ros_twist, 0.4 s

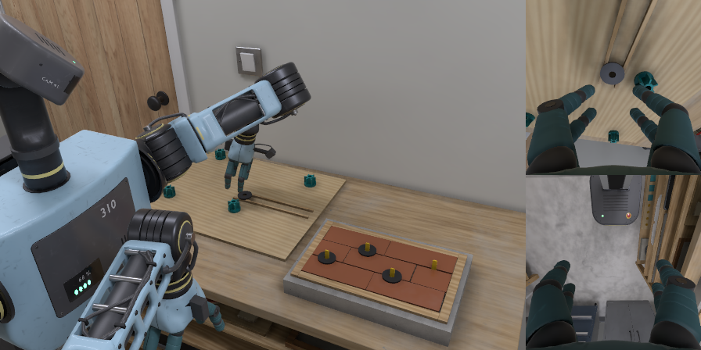R 284 -20 212, 0 0 -100, 0 100 0, 112, tips 19 -66 131, 19 66 131, -19 66 131, -19 -66 131. L -25 621 73, -23 -8 -97, 29 -96 1, 50, tips 19 33 131, 19 -32 131, -19 -33 131, -19 33 131. Base. Camera 676 -406 832, -44 73 -52, 88 47 -7

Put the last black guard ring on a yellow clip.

right_twist: {linear: {x: 0.000, y: 0.000, z: 0.000}, angular: {x: 0.00, y: 0.00, z: 0.00}}
right_gripper: {position: 0.112}
right_thumb: {thumb_x: 0.000, thumb_y: 0.000, thumb_z: 0.000}
right_index: {index_x: 0.000, index_y: 0.000, index_z: 0.000}
right_middle: {middle_x: 0.000, middle_y: 0.000, middle_z: 0.000}
right_ring: {ring_x: 0.000, ring_y: 0.000, ring_z: 0.000}
left_twist: {linear: {x: -0.001, y: 0.010, z: -0.033}, angular: {x: 0.05, y: -0.16, z: -0.26}}
left_gripper: {position: 0.050}
left_thumb: {thumb_x: 0.000, thumb_y: 0.000, thumb_z: 0.000}
left_index: {index_x: 0.000, index_y: 0.000, index_z: 0.000}
left_middle: {middle_x: 0.000, middle_y: 0.000, middle_z: 0.000}
left_ring: {ring_x: 0.000, ring_y: 0.000, ring_z: 0.000}
cmd_vel: {linear: {x: 0.000, y: 0.000}, angular: {z: 0.000}}
